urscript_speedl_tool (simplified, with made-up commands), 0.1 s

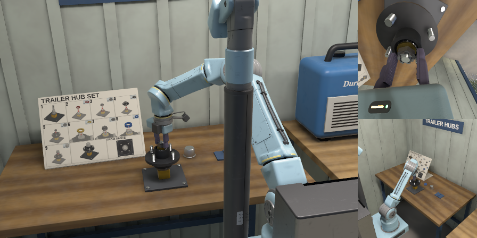R -77 635 1259, 0 100 0, 67 0 -74, 39. Base. Camera 791, -2 39 92, 100 4 0

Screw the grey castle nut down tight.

speedl(in_tool([0.033, -0.001, 0.000, 0.02, -0.02, -1.40]), a=5)
rq_move(118)
set_base([0.000, 0.000, 0.00])
